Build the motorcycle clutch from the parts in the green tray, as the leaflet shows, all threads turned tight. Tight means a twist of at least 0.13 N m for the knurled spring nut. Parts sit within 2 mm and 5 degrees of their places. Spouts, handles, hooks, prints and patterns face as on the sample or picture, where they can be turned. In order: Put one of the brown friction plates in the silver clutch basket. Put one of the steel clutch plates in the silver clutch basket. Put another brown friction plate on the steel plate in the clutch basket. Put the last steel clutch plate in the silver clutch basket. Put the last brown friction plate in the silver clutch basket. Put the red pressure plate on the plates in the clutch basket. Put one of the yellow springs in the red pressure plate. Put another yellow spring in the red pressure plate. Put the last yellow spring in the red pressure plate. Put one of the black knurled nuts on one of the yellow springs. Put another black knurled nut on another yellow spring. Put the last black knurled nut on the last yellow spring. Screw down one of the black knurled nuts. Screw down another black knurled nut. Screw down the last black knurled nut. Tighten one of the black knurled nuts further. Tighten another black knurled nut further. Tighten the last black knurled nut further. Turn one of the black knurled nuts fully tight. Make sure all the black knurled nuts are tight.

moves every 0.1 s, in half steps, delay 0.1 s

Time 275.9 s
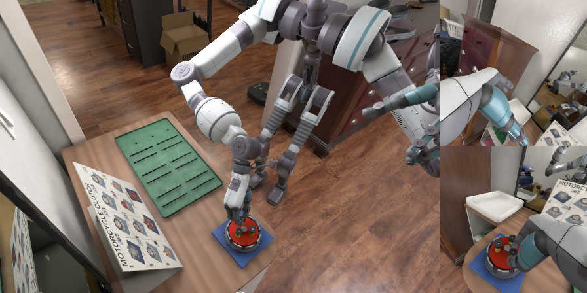C547 R529706352525594476439496421006t521539653i524576654m509554584e471652486 L595589345418554481483509598119t521514652i530370654m506370654e701658389

R501500501500532500500e521516484
R501500501500540500500m500500497
R501500501501540501500
R501500501500540503500m500501498
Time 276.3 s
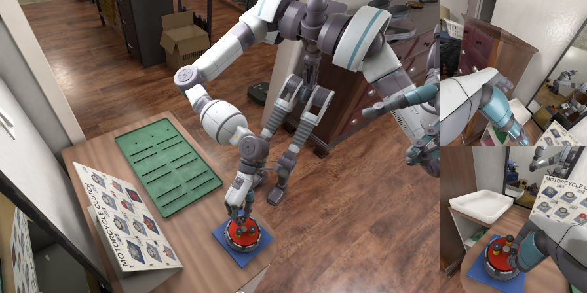C547 R529706352520594471423497437006t520539653i524576654m509554581e475655483 L595589345418554481483509598119t521514652i530370654m506370654e701658389

R501500501500538503500e533514470
R501500501501524501500
R499500501501510501500
R499500501t504521494i503482494m500501499
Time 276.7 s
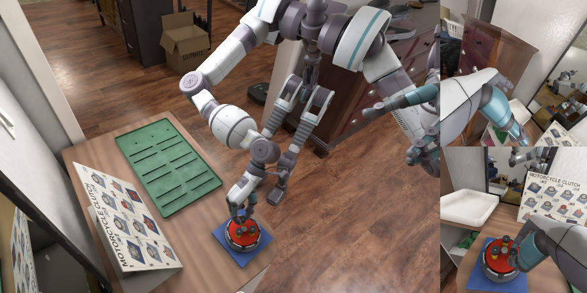C547 R530706352513594468411497454006t520539653i524577654m509555579e481659478 L595589345418554481483509598119t521514652i530370654m506370654e701658389

Rt504523493i503481493
R499500501500502500500t505524493i504479493
R500500500500512500500
R501500501500524500500t504524492
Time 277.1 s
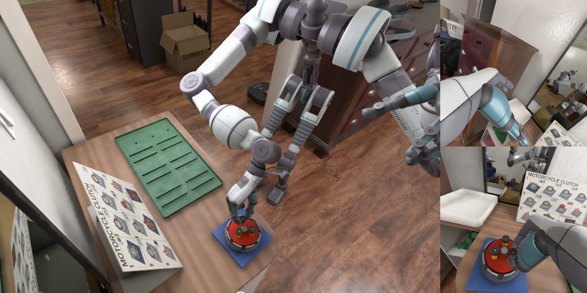C547 R529706353512594468410497457007t521538653i524576654m509556578e482659478 L595589345418554481483509598119t521514652i530370654m506370654e701658389

R501500501499530501500
R501500501500532503500t504518495i501485495e534508472
R501500501501534501500t504511497i499491497
R501500501501532501500
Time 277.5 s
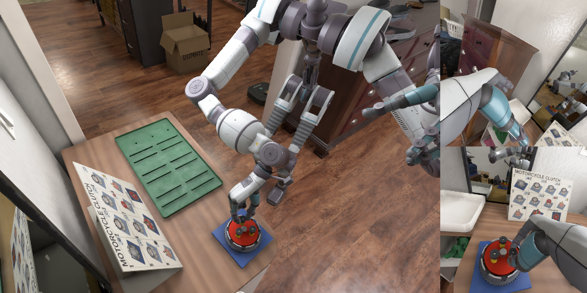C547 R530706353505594466403496477007t520539653i525577655m509556578e488662474 L595589345418554481483509598119t521514652i530370654m506370654e701658389

R501500501500520500500
Rt504513497i501490497
Rt505514497i502488497
Rt505517496i502486496
R499500499501502501500t505520494i503483494
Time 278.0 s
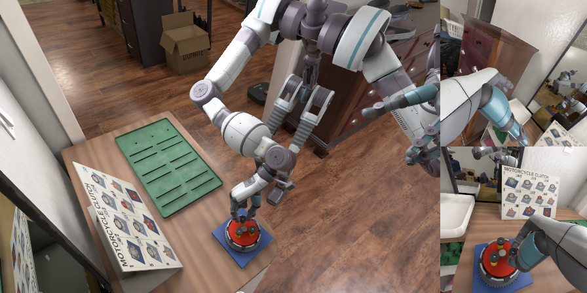C547 R530706353501594465401497489007t521539653i524577655m509556578e493663470 L595589345418554481483509598119t521514652i530370654m506370654e701658389

R500500500501512501500t505522493i503481493
R501502499500524500500t506524492i504479492e526502478
R503502500500532500500i503480493
R503500500500532500500
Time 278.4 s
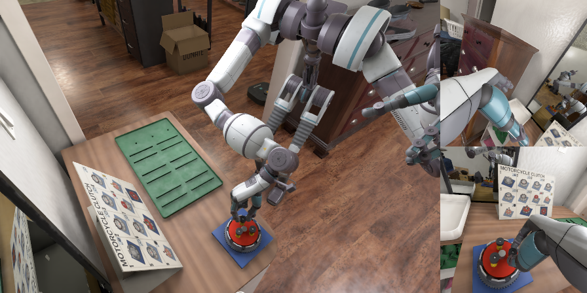C547 R530706353497594466400497500006t520539653i525576654m509556578e497664467 L595589345418554481483509598119t521514652i530370654m506370654e701658389

R501500499501532501500
R501500499501530501500
R501500499500520503500
hold
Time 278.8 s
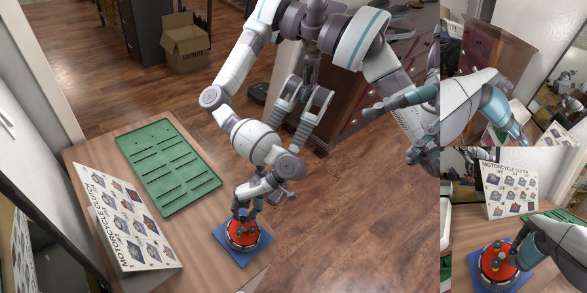C547 R530706353490594468402497520006t520539653i524577654m509556578e504665463 L595589345418554481483509598119t521514652i530370654m506370654e701658389

hold
R500500500500502500500e497494497
R501500499500512500500e502478483
R503500497500524500500e497436459
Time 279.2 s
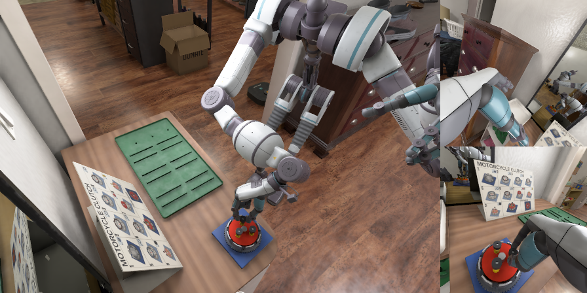C547 R530706353488594468403496525006t520540653i524577654m509556578e506664460 L595589345418554481483509598119t521514652i530370654m506370654e701658389

R503500497500532500500e494406445
R501500499501534499500e502406445
R501500499501534499500e515420451
R501500499501532499500t508523493e522436458
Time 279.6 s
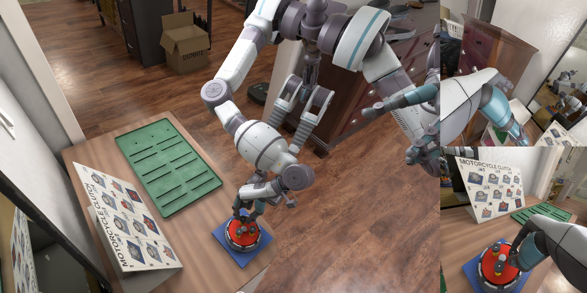C547 R530706353482594470410496543006t520540653i524577655m509556578e505650452 L595589345418554481483509598119t521514652i530370654m506370654e701658389

R500500500501520499500
hold
hold
Rt506517495i502484495
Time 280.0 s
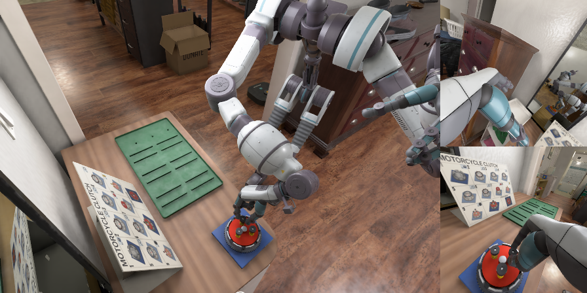C547 R531706353478594473417497555006t520540653i524577655m509556578e508642447 L595589345418554481483509598119t521514652i530370654m506370654e701658389

Rt502506499i501495499
Rt500499500i500501500
hold
Ri500501500
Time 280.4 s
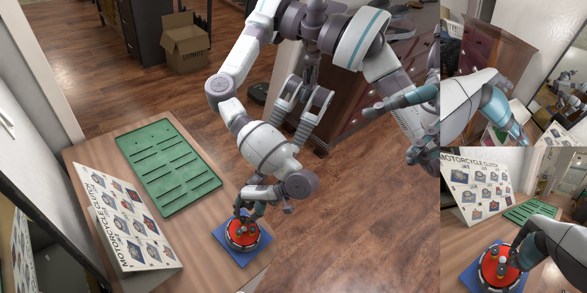C547 R530706353478594473417497555009t519538653i524578655m509556578e508642447 L595589345418554481483509598119t521514652i530370654m506370654e701658389

Rt501500500i500501500
Rt501498500i500503500
Rt501497500i499504500
Ri500502500
Rm500500502
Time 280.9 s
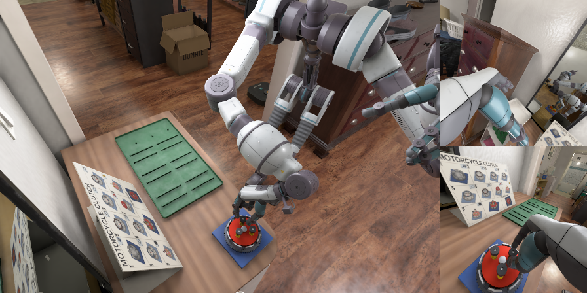C547 R530706353478594473417497556013t520535653i523582655m509556578e508642447 L595589345418554481483509598119t521514652i530370654m506370654e701658389

Rt501499500i500499500m500499507
Rm500498509
Ri499500500m500498509
Rm500498505
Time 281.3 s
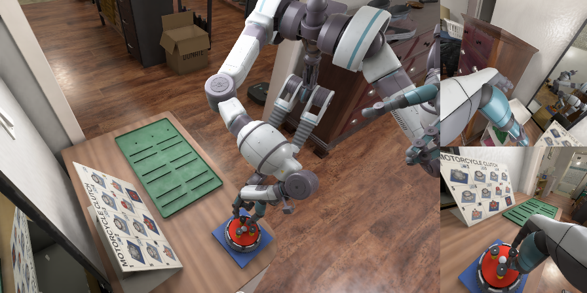C547 R530706353478594473417497556013t521534653i523581655m509554586e508642447 L595589345418554481483509598119t521514652i530370654m506370654e701658389

Rm499499504
Rm499500503
hold
R500496500m500501502
R500486500501496501500m500501502
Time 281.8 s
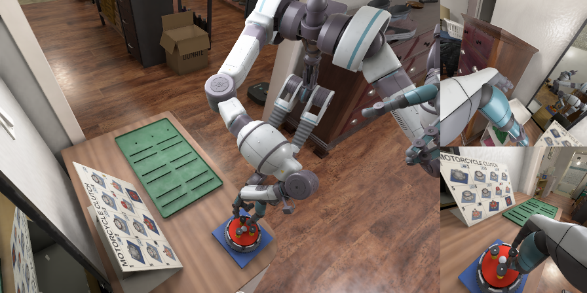C547 R530706353478594473417497556013t521534653i523582655m508553591e508642447 L595589345418554481483509598119t521514652i530370654m506370654e701658389

R500476500504488501500e484474499
R497476500506476503500
R497482500506468503500
R499488499507464501500
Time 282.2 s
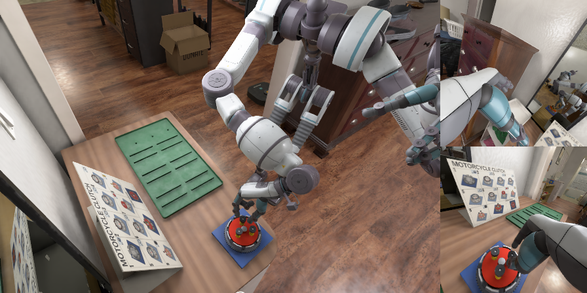C547 R530702353480594473411494545013t521534653i523582655m508554593e505637447 L595589345418554481483509598119t521514652i530370654m506370654e701658389

R501488499509462502500
R501488496509462502500
R503490494507462501500
R504494493506462503500
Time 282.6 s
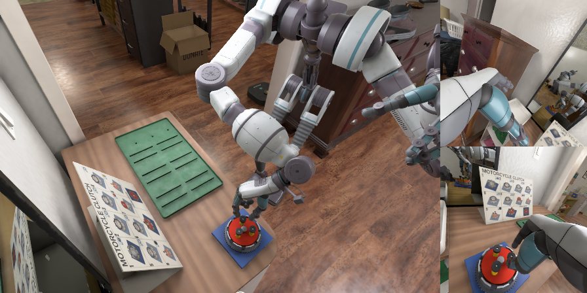C547 R531699352486596474402490518013t521534653i523582655m508554593e498633449 L595589345418554481483509598119t521514652i530370654m506370654e701658389

R505496491507462504500
R505498491509462502500
R505498488507462501500
R507500490507462501500
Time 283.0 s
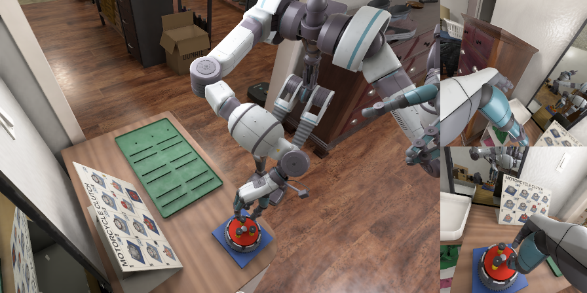C547 R532698350491597477402487485013t521534653i523582655m508554593e492627452 L595589345418554481483509598119t521514652i530370654m506370654e701658389

R507500490506462503500e477494517
R507498490506462503500e477492517
R507498490507462501500e478484515
R505498488507462501500e478480512
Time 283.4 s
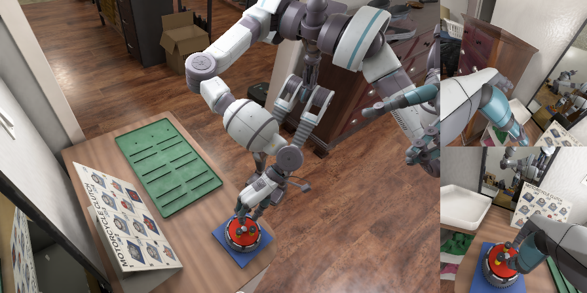C547 R534698348494598480409487461013t521534653i523582655m508554593e488626454 L595589345418554481483509598119t521514652i530370654m506370654e701658389

R507500490507462501500e478480512
R507502490507462501500e481482512
R505498488506462503500e482482513
R505500488506462503500e484482512
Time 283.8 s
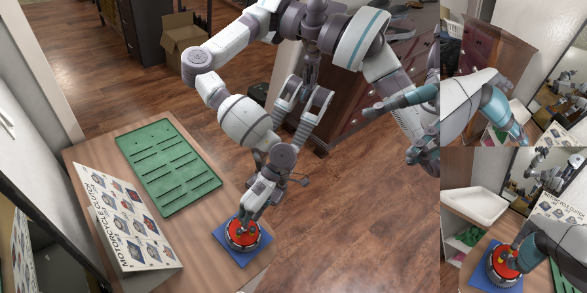C547 R535698346497599485424488437013t521534653i523582655m508554593e484621457 L595589345418554481483509598119t521514652i530370654m506370654e701658389

R507502490507462501500e485486511
R507502490507464501500e485484511
R505504491507464501500e486484509
R504506490507462501500e488486508
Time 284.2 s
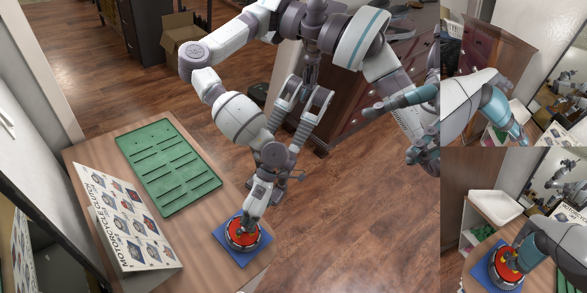C547 R537699344499599490444491417013t521534653i523582655m508554593e482618459 L595589345418554481483509598119t521514652i530370654m506370654e701658390

R502508491507462501500e489488509
R501512496507462501500e490490507
R500514497507464501500e492492506
R501522499504478501500e496504504
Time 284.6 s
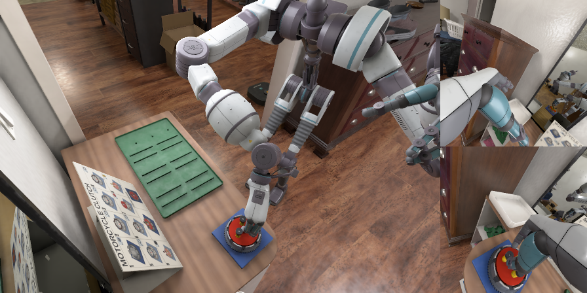C547 R538701343499600495470495405013t521534653i523582655m508554593e480615460 L595589345418554481483509598119t521514652i530370654m506370654e701658389

R500524497500492500500e501512501
R500518500
hold
hold
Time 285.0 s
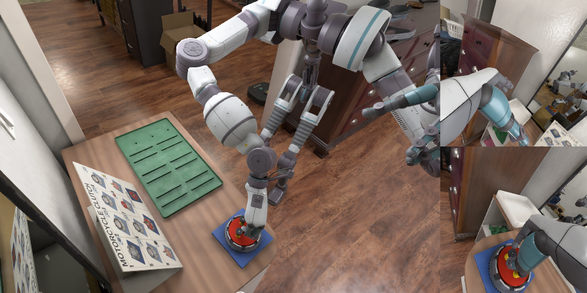C547 R537705342499600496476496403013t521534653i523582655m508554593e479616460 L595589345418554481483509598119t521514652i530370654m506370654e701658389

hold
R513500501
R524502503
R527502512
